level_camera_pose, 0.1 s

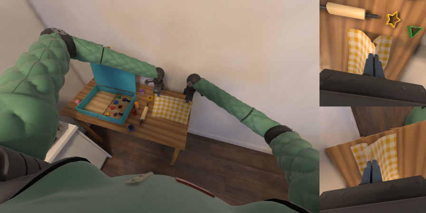R 214 704 577, 0 100 3, -31 3 -95, 2. L -9 704 644, 1 100 3, 30 -3 95, 2. Base. Camera 871, 0 80 60, 100 0 0
R554676394500600503469503405002 L498676411501600503530497595002 B500500500

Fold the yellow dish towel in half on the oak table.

R556665403502600506469506405000 L500664420502600506530494595001
